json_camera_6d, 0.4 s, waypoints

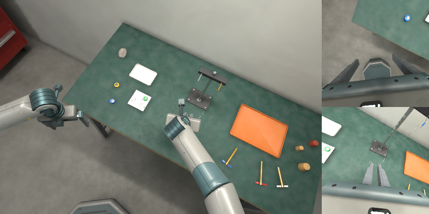R 124 41 943, 27 -13 96, 95 20 -24, 16. L -392 79 909, -7 38 92, 99 -7 11, 128. Camera 1002, 7 -37 -92
{"right": {"position": [0.124, 0.041, 0.943], "rotation": [0.157, -0.972, -0.176, 0.951, 0.197, -0.237], "gripper": 0.016}, "left": {"position": [-0.392, 0.079, 0.909], "rotation": [-0.107, -0.924, 0.368, 0.992, -0.073, 0.106], "gripper": 0.128}}

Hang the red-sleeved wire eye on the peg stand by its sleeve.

{"right": {"position": [0.127, 0.034, 0.969], "rotation": [-0.293, -0.933, 0.208, 0.920, -0.334, -0.204], "gripper": 0.016}, "left": {"position": [-0.393, 0.079, 0.909], "rotation": [-0.107, -0.924, 0.367, 0.992, -0.073, 0.104], "gripper": 0.128}}
